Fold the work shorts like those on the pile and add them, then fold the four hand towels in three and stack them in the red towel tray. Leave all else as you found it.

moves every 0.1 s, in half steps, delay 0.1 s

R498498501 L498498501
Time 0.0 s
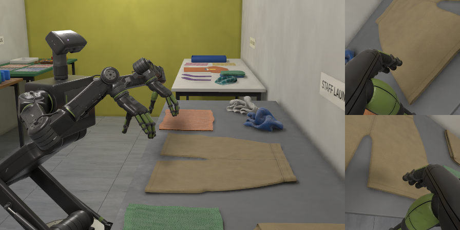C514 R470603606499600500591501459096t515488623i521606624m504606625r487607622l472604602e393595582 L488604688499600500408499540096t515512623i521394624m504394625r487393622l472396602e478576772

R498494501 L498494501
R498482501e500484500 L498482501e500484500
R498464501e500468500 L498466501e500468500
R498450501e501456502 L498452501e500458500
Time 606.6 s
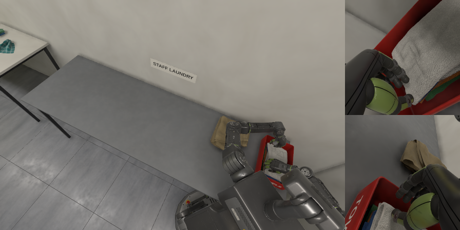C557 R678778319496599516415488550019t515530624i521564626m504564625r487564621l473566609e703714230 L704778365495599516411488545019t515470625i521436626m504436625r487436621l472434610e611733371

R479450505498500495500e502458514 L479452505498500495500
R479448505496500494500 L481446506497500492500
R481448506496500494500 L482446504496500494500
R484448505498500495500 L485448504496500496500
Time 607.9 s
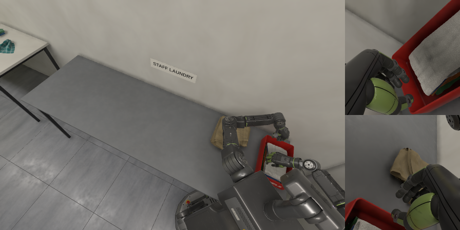C557 R673758322503599513414496551025t515527624i521567626m504567625r487567621l473570609e703697233 L698758368502599513411496545024t515472625i521434626m504434625r487433621l472431610e604727377

R500466478t500465499i500532500m500534501r500530502l500526495e505474487 L489464477t501534499i500465499m500467500r501472502l499475496
R498456472t500474498i500523499r500524500l501517494 L486456470t501527498i500473498m500475500r500475500l500480495
R497450470t500485498m500517499r500513499l501512494 L484450470t500516498m500482499r500483499l501487495
R499452470i500504499r500508498l500506497 L484452470r500490498l501493496
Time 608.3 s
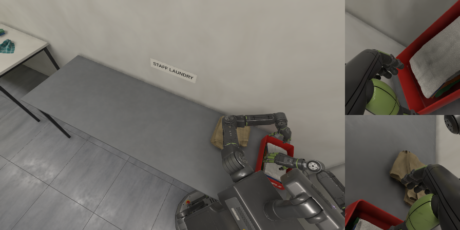C557 R673752319503599513414496551093t515493624i521602626m504600626r487598623l472597606e704692230 L696752365503599513411497545091t515506624i521398625m504402626r488403623l471405607e603725377

R498462477r500505499 L488460476r500496499l500495497
R499474484 L491474482
R497486492 L494486490
hold
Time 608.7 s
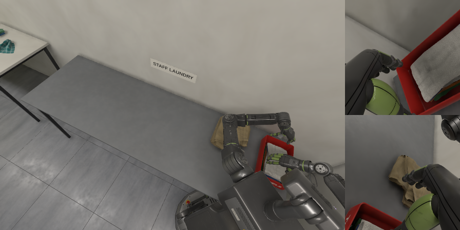C557 R673744314503599513414496551096t515488623i521604625m504606625r487606621l472603603e705688225 L694744360503599513411497545096t515512623i521397625m504394625r487393622l473399604e603722378

R499498497
hold
hold
hold
hold
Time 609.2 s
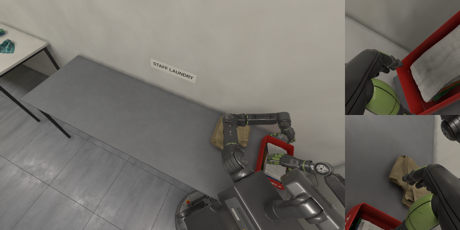C557 R673743314503599513414496551096t515488623i521604625m504606625r487607621l472603603e705688225 L693743360502599513411496544096t515512623i521397625m504394625r487393622l473399604e603722378

B499499500
B494495500
B485489500
R496496491501500498500 B476482500
L493490487501500498500 B468476500
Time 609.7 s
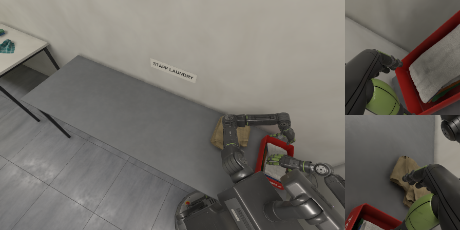C557 R671744310502599512414496551096t515488623i521604625m504606625r487607621l472603603e702688218 L692744356502599512411496544096t515512623i521397625m504394625r487393622l473399604e600722372

B461471500
B455467500
B451464500
L500500500 B449462500
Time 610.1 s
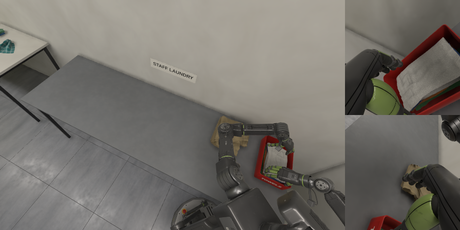C557 R661743293503599513414496551096t515488623i521604625m504606625r487607621l472603603e693687203 L681743338503599513410497544096t515512623i521397625m504394625r487393622l473399604e591722357

B447460500
B448461500
B449462500
B453464500
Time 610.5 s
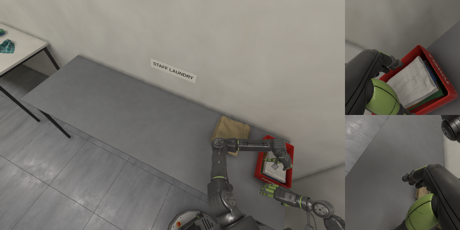C557 R645743265503599513414496551096t515488623i521604625m504606625r487607621l472603603e676688173 L666743311503599512411497545096t515512623i521397625m504394625r487393622l473399604e574722326

B457468500
B463472500
B470478500
B478484500
